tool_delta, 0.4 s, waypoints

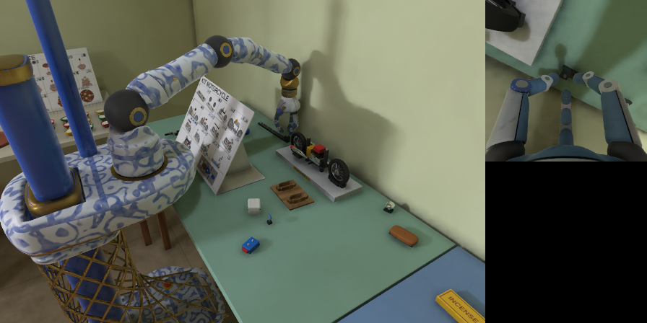R 168 618 1192, 0 100 0, -53 0 85, 27, tips 0 -22 146, 19 11 147, -18 11 147. Base. Camera 674, -2 54 84, 100 3 0

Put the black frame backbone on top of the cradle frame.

R501497533500501500501t500500501i501500500m500500500 B500500500
